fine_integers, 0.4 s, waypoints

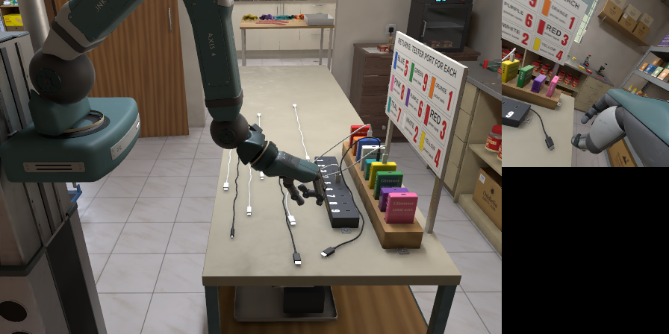R 543 -12 168, 28 18 -94, 92 -34 20, 14, tips 15 27 125, 15 67 125, 6 43 74. Base. Camera 441 -782 639, -3 89 -45, 100 2 -1
54271,-1205,16826,25131,17921,5259,1361,1484,2660,12470,1488,6736,12549,626,4307,7392,0,0,0

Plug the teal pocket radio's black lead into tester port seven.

55144,-1512,10088,27740,14059,9882,1363,1511,2642,12394,1474,6700,12548,612,4326,7392,1,0,-3
